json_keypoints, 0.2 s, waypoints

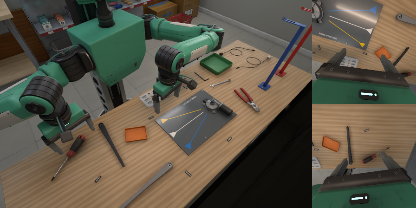R 414 -418 198, 0 0 -100, 0 -100 0, 106. L 513 -77 167, 0 0 -100, -1 -100 0, 109. Base. Camera 798 -430 694, -45 46 -77, 72 69 -2
{"right": {"points": [414.5, -418.8, 318.0, 414.0, -355.2, 198.2, 414.0, -481.6, 197.8]}, "left": {"points": [512.8, -77.8, 286.6, 512.2, -141.8, 166.4, 512.9, -13.1, 166.8]}, "base": [0.0, 0.0, 0.000]}

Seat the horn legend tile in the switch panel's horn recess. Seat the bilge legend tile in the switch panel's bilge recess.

{"right": {"points": [452.9, -435.9, 305.9, 451.4, -375.5, 185.7, 454.6, -496.9, 186.0]}, "left": {"points": [461.1, -93.2, 271.8, 456.2, -155.0, 151.5, 465.5, -30.4, 152.0]}}
